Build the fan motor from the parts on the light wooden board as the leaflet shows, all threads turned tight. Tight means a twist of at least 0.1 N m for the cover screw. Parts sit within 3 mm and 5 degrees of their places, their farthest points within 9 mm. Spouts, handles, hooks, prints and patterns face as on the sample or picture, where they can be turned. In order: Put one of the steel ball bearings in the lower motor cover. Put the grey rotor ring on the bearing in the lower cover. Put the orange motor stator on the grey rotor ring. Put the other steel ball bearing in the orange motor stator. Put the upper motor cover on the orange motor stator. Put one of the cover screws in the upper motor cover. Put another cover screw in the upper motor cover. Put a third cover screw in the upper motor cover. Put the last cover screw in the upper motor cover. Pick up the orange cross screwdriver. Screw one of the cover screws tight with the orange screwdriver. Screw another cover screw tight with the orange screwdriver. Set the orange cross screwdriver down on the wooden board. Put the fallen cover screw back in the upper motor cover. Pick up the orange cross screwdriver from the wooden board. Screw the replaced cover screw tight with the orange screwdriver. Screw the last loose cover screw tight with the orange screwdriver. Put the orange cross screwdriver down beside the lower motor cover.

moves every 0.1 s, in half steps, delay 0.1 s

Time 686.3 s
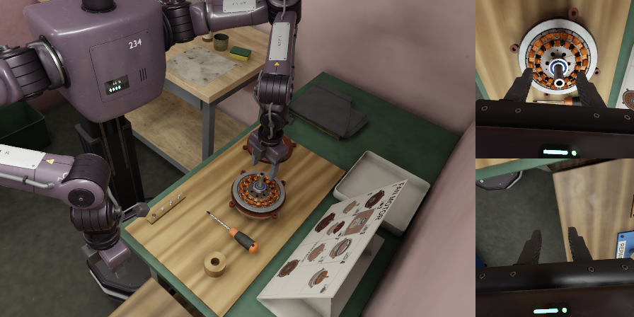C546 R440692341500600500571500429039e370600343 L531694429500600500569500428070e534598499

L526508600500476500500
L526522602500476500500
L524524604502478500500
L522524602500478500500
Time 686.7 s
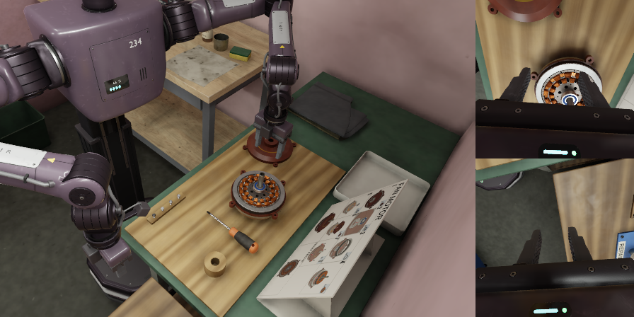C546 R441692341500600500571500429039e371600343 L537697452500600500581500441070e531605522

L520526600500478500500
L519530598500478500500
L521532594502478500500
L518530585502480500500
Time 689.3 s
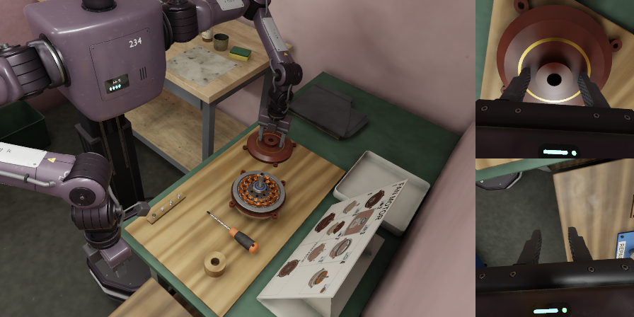C546 R441692341500600500571500429039e371599343 L544724486500600500594500465070e517618546

L496498496
hold
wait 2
L498498502500500500460
L498498502500500500460
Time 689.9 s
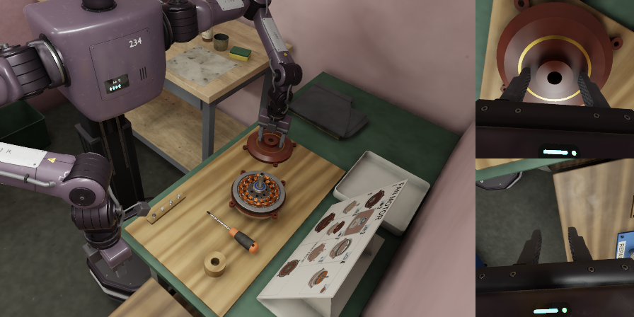C546 R441692341500600500571500429039e371599343 L544723486500600500594500465070e517618545

L498498500500500500460
L498498500500500500460
L498498500500500500460
L498498500500500500490
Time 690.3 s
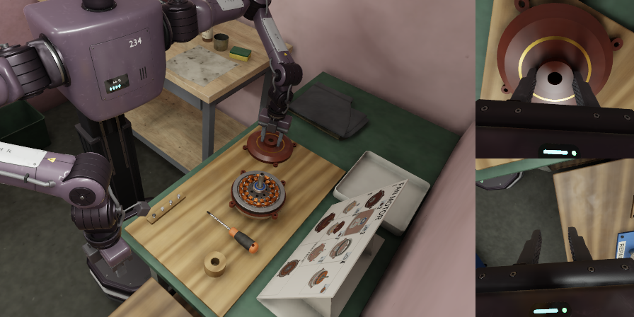C546 R441692341500600500571500429039e371599343 L544723486500600500594500465051e517618545

L498498500500500500490
L498498500500500500490
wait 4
L498480500
L498460496500498500500
L492440479500496498500
L485424459500494498500
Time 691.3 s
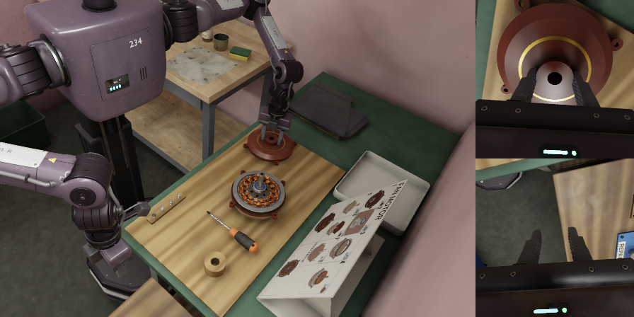C546 R441692341500600500571500429039e371599343 L544720485500600500594500466051e516618546

L483416442500492500500
L482418430502490500500
L482424428502488500500
L482430430500490500500
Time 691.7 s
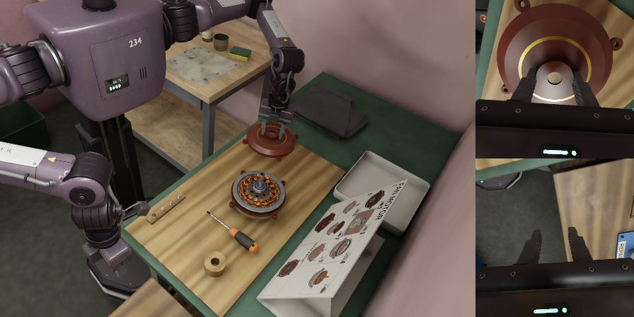C546 R441692341500600500571500429039e371599343 L541701471500600500596500473051e523614538

L479434426498488500500e535464436
L476440416498486500500e535444421
L475450406500486500500e533430402
L474462400500486500500e524428395
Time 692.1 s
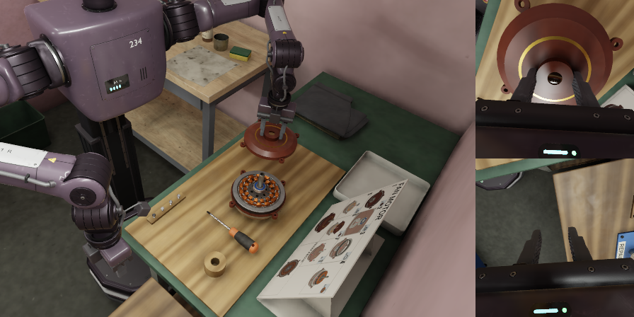C546 R441692341500600500571500429039e371599343 L537688454500600500599500483051e530603522

L474478400500484500500e518448393
L475490404500484500500e512468396
L478500416498488500500e506482409
L482502432498490500500
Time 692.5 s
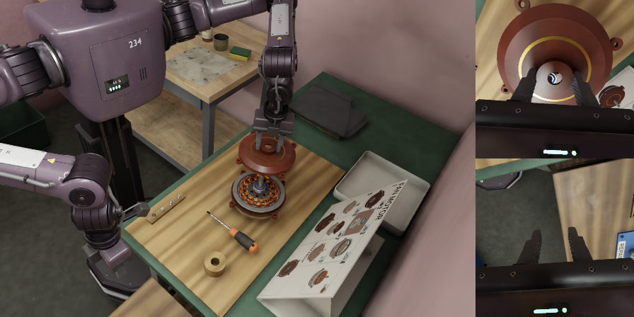C546 R441692340500600500571500429039e371599343 L532684434500600501600500494051e533595505

L486502449498492500500
L490500465498494498500
L494500483
L498498496500498500500
